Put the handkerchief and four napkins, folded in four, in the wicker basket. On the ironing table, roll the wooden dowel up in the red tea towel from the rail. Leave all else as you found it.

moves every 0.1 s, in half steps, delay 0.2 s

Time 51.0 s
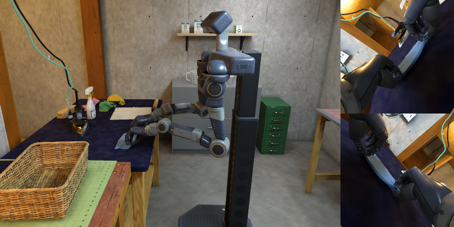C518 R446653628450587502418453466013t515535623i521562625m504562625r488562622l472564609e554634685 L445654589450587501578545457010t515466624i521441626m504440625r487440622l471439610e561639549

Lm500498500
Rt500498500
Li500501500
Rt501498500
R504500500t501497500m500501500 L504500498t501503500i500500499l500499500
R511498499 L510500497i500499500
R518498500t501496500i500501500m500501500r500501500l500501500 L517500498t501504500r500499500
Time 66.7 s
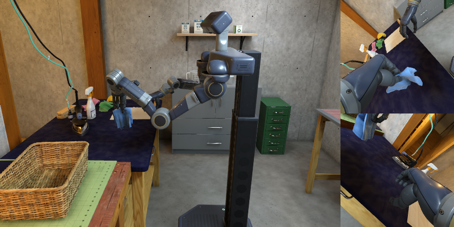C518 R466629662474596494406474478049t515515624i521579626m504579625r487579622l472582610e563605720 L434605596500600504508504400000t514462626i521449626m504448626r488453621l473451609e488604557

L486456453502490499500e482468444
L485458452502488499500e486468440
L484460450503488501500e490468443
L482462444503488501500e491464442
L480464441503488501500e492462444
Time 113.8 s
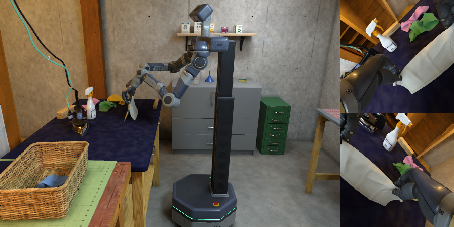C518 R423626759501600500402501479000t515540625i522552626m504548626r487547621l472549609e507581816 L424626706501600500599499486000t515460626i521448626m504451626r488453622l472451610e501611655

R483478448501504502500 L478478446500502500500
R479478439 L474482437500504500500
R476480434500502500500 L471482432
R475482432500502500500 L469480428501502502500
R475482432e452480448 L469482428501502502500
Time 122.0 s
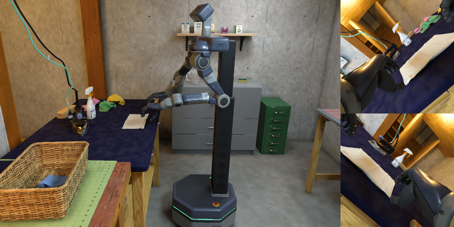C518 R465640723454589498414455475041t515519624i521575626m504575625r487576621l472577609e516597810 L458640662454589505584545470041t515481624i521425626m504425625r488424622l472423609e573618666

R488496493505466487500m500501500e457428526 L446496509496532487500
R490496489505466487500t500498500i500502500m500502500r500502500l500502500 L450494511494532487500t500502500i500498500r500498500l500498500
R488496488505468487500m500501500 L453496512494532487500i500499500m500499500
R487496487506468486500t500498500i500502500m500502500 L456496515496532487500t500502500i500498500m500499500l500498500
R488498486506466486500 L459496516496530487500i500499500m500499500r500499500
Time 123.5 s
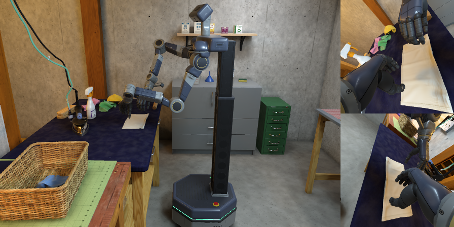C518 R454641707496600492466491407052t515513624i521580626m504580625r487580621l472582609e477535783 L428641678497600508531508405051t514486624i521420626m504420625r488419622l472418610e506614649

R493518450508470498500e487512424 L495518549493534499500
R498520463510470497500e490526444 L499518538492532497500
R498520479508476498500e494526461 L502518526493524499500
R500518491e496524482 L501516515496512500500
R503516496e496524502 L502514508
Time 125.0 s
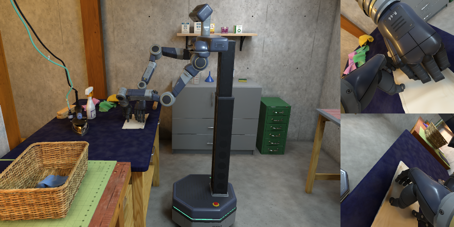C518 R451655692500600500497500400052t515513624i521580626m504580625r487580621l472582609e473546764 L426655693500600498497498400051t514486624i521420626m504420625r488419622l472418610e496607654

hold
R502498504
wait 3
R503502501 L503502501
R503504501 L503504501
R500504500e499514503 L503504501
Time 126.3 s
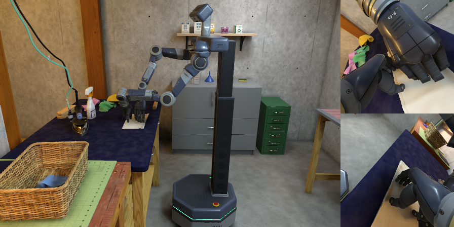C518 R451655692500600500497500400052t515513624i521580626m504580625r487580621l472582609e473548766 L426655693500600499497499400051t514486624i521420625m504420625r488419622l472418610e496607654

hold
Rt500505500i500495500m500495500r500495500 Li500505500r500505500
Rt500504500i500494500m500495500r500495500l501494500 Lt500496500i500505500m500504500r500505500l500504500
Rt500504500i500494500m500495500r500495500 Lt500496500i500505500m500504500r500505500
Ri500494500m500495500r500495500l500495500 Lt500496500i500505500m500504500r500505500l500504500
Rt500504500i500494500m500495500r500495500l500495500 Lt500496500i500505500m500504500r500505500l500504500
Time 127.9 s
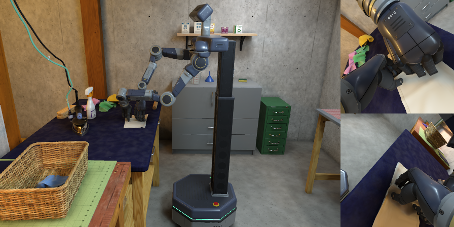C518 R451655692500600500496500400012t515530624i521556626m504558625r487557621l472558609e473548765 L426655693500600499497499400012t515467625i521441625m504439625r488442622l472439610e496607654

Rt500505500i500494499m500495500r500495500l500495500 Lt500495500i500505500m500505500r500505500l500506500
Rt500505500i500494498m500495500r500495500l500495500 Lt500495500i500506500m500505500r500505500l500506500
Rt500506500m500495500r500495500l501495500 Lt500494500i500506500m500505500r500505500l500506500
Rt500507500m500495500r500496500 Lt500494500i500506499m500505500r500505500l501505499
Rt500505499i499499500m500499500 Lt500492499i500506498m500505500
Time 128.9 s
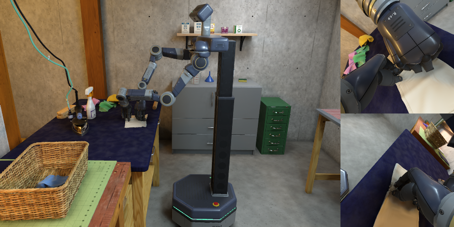C518 R451655692500600500496500400000t515536625i522550625m504549626r487548622l473548609e473547765 L426655693500600498497498400000t515462626i521448626m504450626r488453622l473451609e496607654

hold
Lt501479493m500504498
hold
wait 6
R505494502 L502494499
R505482502 L504482498
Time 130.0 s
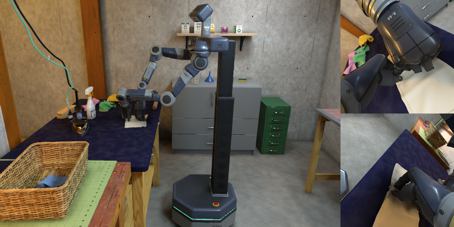C518 R451655692500600500496500400000t514536625i521550625m504549626r487548622l473548609e473547765 L426655693500600498497498400000t515462626i523450626m504451625r488453622l473451609e496607654

R502476499e502484508 L502474499
R504474498e501488506 L503472501
R504472500e502482504 L503472501
R503472501e502482504 L502474499
R500474500 L502472499
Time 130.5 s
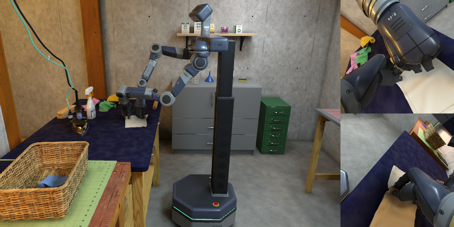C518 R451650692500600500497500400000t514536625i521550625m504550626r487548622l473548609e473544766 L426650693500600498497498400000t515462626i523450626m504451625r488453622l473451609e496607654

R502476499 L503476501
L501484502
R503494501
hold
hold
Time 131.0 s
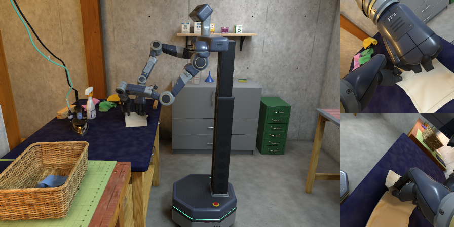C518 R451645692500600500497500400000t514536625i521550625m504550626r487548622l473548609e473539767 L426644693500600498497498400000t515462626i523450626m504451625r488453622l473451609e495606653

R503500501 L502500499
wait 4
R503480501 L503482501
R503462501 L503462501
R502454499 L502454499
R503454501e505474511 L502454499e487486491
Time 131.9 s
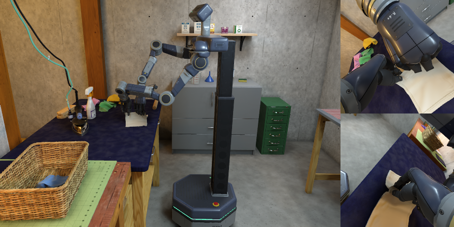C518 R451642692500600500497500400000t514536625i521550625m504550626r487548622l473548609e474535767 L426642693500600498497498400000t515462626i523450626m504451625r488453622l473451609e494606653

R503452501e507476514 L503452501
R503452501e508474512 L501452502
R503452501e509476513 L503452501
R503452501e508480516 L503450501
R503450501e508482516 L503450501
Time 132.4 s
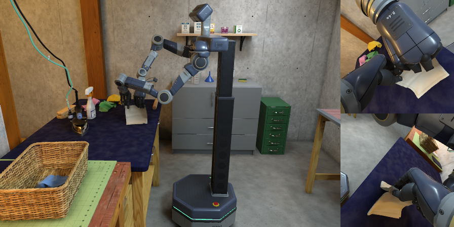C518 R451629692500600500497500400000t514536625i521550625m504550626r487548622l473548609e477527771 L426629693500600498497498400000t515462626i523450626m504451625r488453622l473451609e491602652

R503448501500498500500e509482518 L502448499
R501448497500496500500e508488516 L501448497500496500500
R498448496500492500500e505496515 L497448495500492500500
R496446491500490500500e503500510 L495448489500490500500
R492446488500492500500e501496502 L492444484500490500500
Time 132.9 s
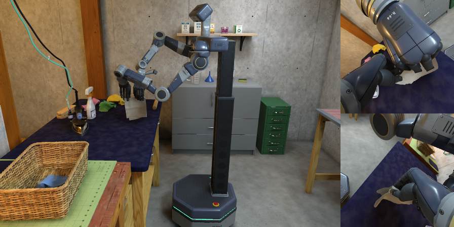C518 R450615692500600500499500400000t514536625i521550625m504550626r487548622l473548609e479522776 L426615693500600498499498400000t515462626i523450626m504451625r488453622l473451609e487598652

R489446483500492500500e499498494 L491444478500490500500
R488444479500490500500e496506491 L489444472500490500500
R484442477500490500500e495506485 L486444467500492500500
R482442473500490500500e494502474 L482442464500492500500
R481442469500490500500 L481442462500490500500
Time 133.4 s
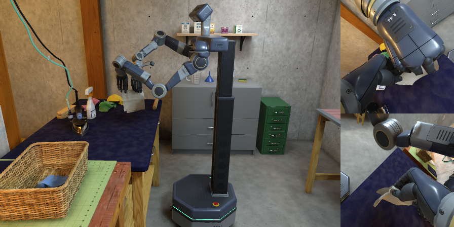C518 R447599688500600500508500400000t514537625i521550625m504549626r487547622l473548609e479521774 L423600687500600499509499400000t515462626i523450625m504451625r488453622l473451609e482590650

R480440468500492500500 L480440459500490500500
R479438466500492500500 L478440455500490500500
R476438465500490500500 L478438455500492500500
R475440463500490500500 L476438452498492501500
R476444465500492500500 L477440453498492501500
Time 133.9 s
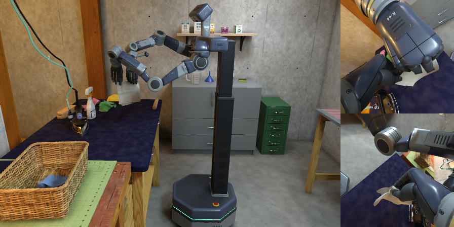C518 R440583678500600501517500401000t514537625i521550625m504550626r487548622l473548609e478520763 L416583675501600499518499402000t515462626i523450625m504451625r488453622l473451609e475577645

R488464479 L489464472500494500500
R498488496501498502500 L499488494
R503498505
hold
hold
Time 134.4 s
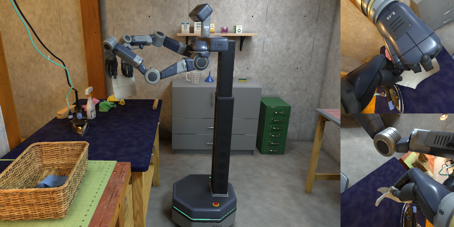C518 R436573672500600501522501403000t514537625i521550625m504550626r487548622l473548609e478521754 L412574666501600499522499403000t515462626i523450625m504451625r488453622l473451609e473569642

hold
hold
R505500502 L504498503
hold
hold
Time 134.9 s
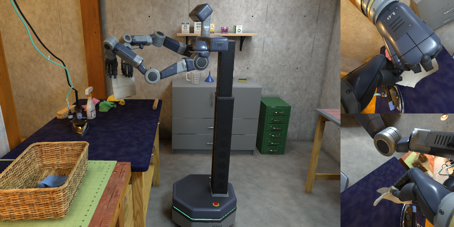C518 R436573672500600501522501403000t514537625i521550625m504550626r487548622l473548609e478521754 L412574667501600499522499403000t515462626i523450625m504451625r488453622l473451609e473569642

hold
hold
hold
hold
hold
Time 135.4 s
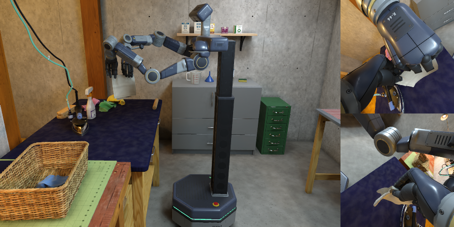C518 R436573672500600501522501403000t514537625i521550625m504550626r487548622l473548609e478521754 L412574667501600499522499403000t515462626i523450625m504451625r488453622l473451609e473569642

B500502500
B500506500
B500511499
B499517499
R504500496500500500500 B499523499
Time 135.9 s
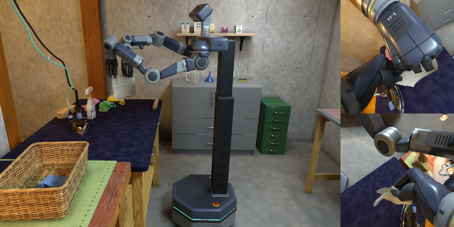C518 R436573671500600501522501403000t514537625i521550625m504550626r487548622l473548609e478521752 L412573666501600498522498403000t515462626i523450625m504451625r488453622l473451609e473569640

B499528499
B499533499
R502498499 B499538498
B499543498
B499546498
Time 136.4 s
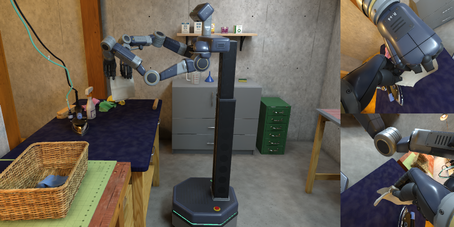C518 R436573657500600501522501402000t514537625i521550625m504550626r487548622l473548609e478521736 L412573651501600499522498402000t515462626i523450625m504451625r488453622l473451609e473569623

B499550498
B498553497
B498556497
B498559498
B499561498
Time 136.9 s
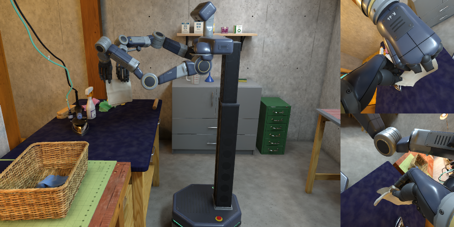C518 R435573630500600501521501402000t514537625i521550625m504550626r487548622l473548609e479521708 L411574625501600499521498402000t515462626i523450625m504451625r488453622l473451609e472569596

B499562497
B498563497
B498564497
B498564497
B498564497
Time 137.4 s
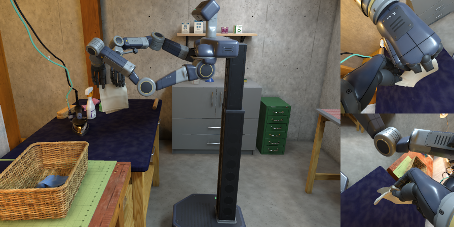C518 R434574596500600501520501402000t514537625i521550625m504550626r487548622l473548609e478521674 L410574592501600499520499402000t515462626i523450625m504451625r488453622l473451609e470569561

B498562497
B498561497
B499559498
B499556498
B498553498
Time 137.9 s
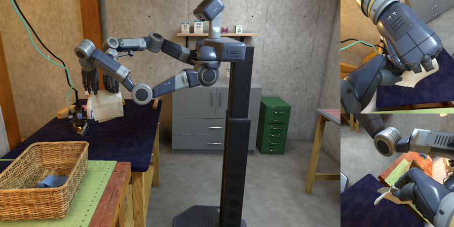C518 R432573562500600501519501402000t514537625i521550625m504550626r487548622l473548609e478521640 L408574558501600499519499402000t515462626i523450625m504451625r488453622l473451609e468569528

B498550497
B499546498
B499542498
B499538498
B499533498
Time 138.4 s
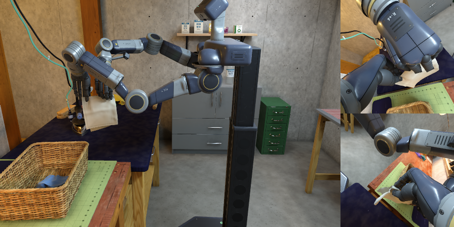C518 R431573538500600501518501402000t514537625i521550625m504550626r487548622l473548609e477521618 L407573533501600499518499402000t515462626i523450626m504451625r488453622l473451609e467569506

B499528499
B499523499
B500517499
B500512500
B500506500
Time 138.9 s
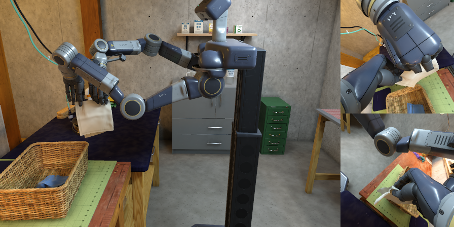C518 R430573520500600501517501402000t514537625i521550625m504550626r487548622l473548609e476521599 L406574516501600499517499402000t515462626i523450626m504451625r488453622l473451609e466569487

B500503499
B501508498
B503517497
B504525495
B506533494
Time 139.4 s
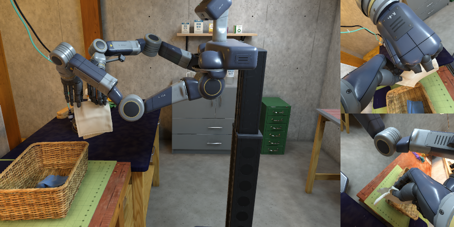C518 R429573518500600500517500401000t514537625i521550625m504550626r487548622l473548609e476521594 L405573514501600498517498401000t515461626i523450626m504451625r488453622l473451609e464569483

B507541493
B508547491
B509551490
B510555489
B510558489
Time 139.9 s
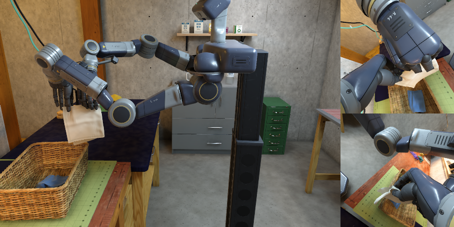C518 R423573499500600501514501401000t514537625i521550625m504550626r487548622l473548609e471521574 L398574495501600499514499401000t515461626i523450626m504451625r488453622l473451609e456569463

B510559489
B510559489
B510558489
B510555489
B509551490
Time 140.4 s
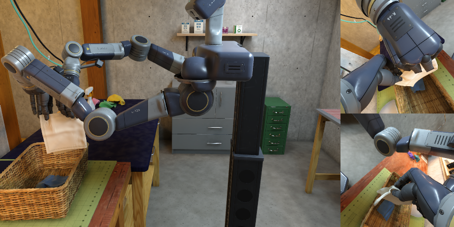C518 R412573472500600501510501400000t514537625i521550625m504550626r487548622l473548609e463521546 L387574470501600499510499400000t515461626i523450626m504451625r488453622l473451609e444569435

B508546491
B507541492
B506534494
B504526495
B503518496
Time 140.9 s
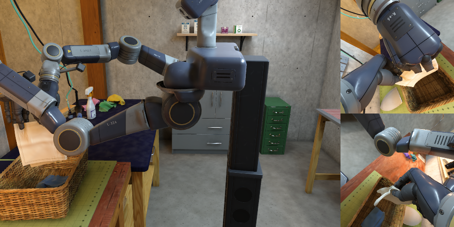C518 R402573452500600501506501400000t514537625i521550625m504550626r487548622l473548609e457521525 L378574451501600499506499400000t515461626i523450626m504451625r488453622l473451609e433569415

B501509498
hold
hold
hold
hold
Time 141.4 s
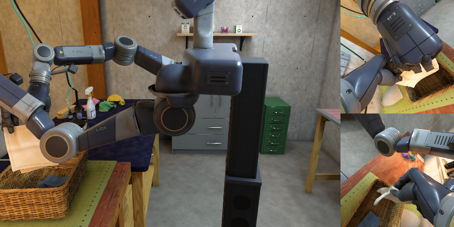C518 R400573447500600501506501400000t514537625i521550625m504550626r487548622l473548609e456521521 L375574446501600499505499400000t515461626i523450626m504451625r488453622l473451609e432569411

hold
hold
hold
hold
hold
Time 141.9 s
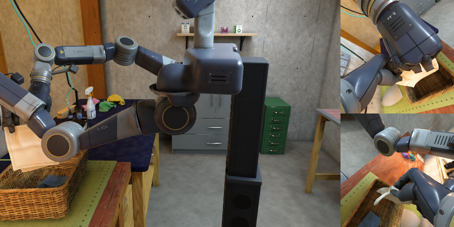C518 R400573447500600501505501400000t514537625i521550625m504550626r487548622l473548609e456521521 L375574446501600499505499400000t515461626i523450626m504451625r488453622l473451609e432569411

hold
hold
hold
hold
hold
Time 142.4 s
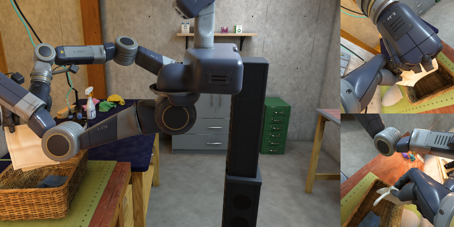C518 R400573447500600501505501400000t514537625i521550625m504550626r487548622l473548609e456521521 L375574446501600499505499400000t515461626i523450626m504451625r488453622l473451609e432569411

hold
hold
hold
hold
hold
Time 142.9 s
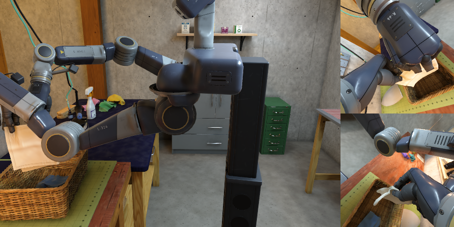C518 R400573447500600501505501400000t514537625i521550625m504550626r487548622l473548609e456521521 L375574446501600499505499400000t515461626i523450626m504451625r488453622l473451609e432569411

hold
hold
hold
hold
hold
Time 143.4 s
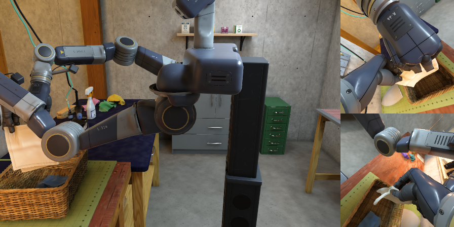C518 R400573447500600501505501400000t514537625i521550625m504550626r487548622l473548609e456521521 L375574446501600499505499400000t515461626i523450626m504451625r488453622l473451609e432569411

hold
hold
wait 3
R504524503 L504524503
R504548504 L504548503
R504556504 L504556503
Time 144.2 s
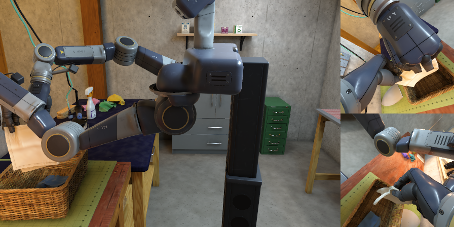C518 R400574447500600501505501400000t514537625i521550625m504550626r487548622l473548609e455522521 L375574446501600499505499400000t515461626i523450626m504451625r488453622l473451609e432571411

R504552503 L504552503
R505548502 L504548503
R505544502 L505542502
R504540503 L505540502
R504538503 L503538501
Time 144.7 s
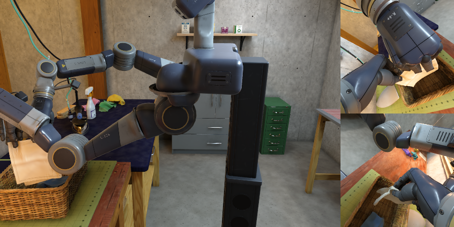C518 R400588448500600501506501400000t514537625i521550625m504550626r487548622l473548609e454527523 L376588446501600499505499400000t515461626i523450626m504451625r488453622l473451609e435579410

R504536503 L503536501
R504534503 L503532501
R504532503 L503530501
R504530503 L503530501
R504528503 L504530503
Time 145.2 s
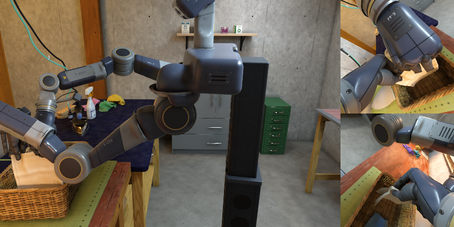C518 R400600448500600501505501400000t514537625i521550625m504550626r487548622l473548609e452533523 L376600446501600499505499400000t515461626i523450626m504451625r488453622l473451609e439586410

R503528501 L504528503
R504528504 L503528505
R504526509 L503526510
R503526514 L503526514
R503526519 L503526519
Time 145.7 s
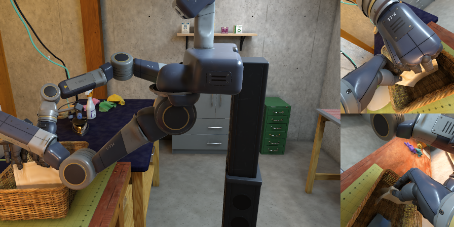C518 R400608448500600501506501400000t514537625i521550625m504550626r487548622l473548609e451538524 L376608447501600499505499400000t515461626i523450626m504451625r488453622l473451609e441590410

R503526523 L502526521498500501500
R503526525498500501500 L501526524
R503528528496500500500 L503528528497500499500
R502528530 L502528532
R502528535497500499500 L502528535498500501500
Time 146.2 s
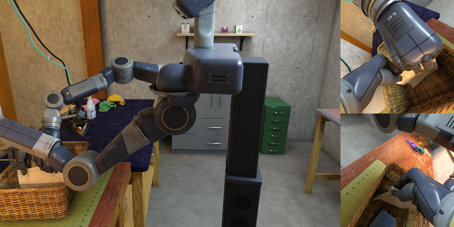C518 R400616454500600500505500400000t514537625i521550625m504550626r487548622l473548609e451543528 L375616452501600498505498400000t515461626i523450626m504451625r488453622l473451609e442592413

R501528538 L501528538496500502500
R502528539498500501500 L501526538
R502526539496500502500 L501524538498500501500
R502524537 L502524537498500501500
R502522537497500499500 L502522535496500502500
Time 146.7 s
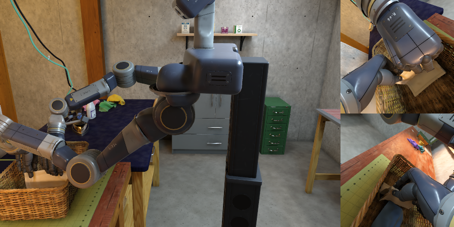C518 R399624464500600497505497400000t514537625i521550625m504550626r487548622l473548609e453548536 L375624462501600495505495400000t515461626i523450626m504451625r488453622l473451609e443593418

R502522535 L502520535
R502520535497500499500 L501518533497500499500
R501518533 L501518533497500499500
R501518533498500501500 L501518533498500501500
R501518533498500501500 L501518533498500501500
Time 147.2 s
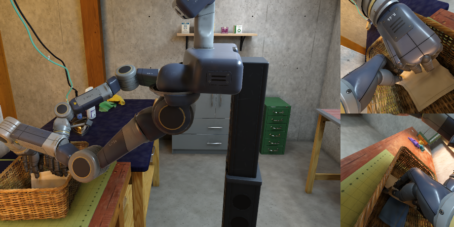C518 R399630472500600495506495400000t514537625i521550625m504550626r487548622l473548609e454552540 L375630471501600492505492400000t515461626i523450626m504451625r488453622l473451609e442591422

R502516535497502499500 L502516535496500502500
R502514535497500499500 L502514532
R502514535498500501500 L502514532498500501500
R502514532498500501500 L501514533498500501500
R502512530497500499500 L502512530498500501500
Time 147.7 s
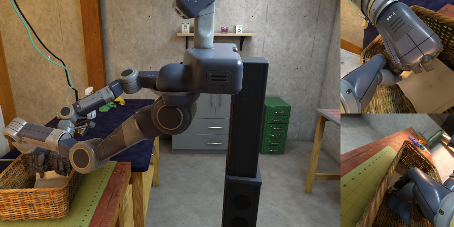C518 R398636483501600492505492400000t514537625i521550625m504550626r487548622l473548609e457557546 L374636481501599490505490401000t515461626i523450626m504451625r488453622l473451609e441587430

R501506520 L503504519
hold
L504496498500500500500
R504498496501500502500
R504498498
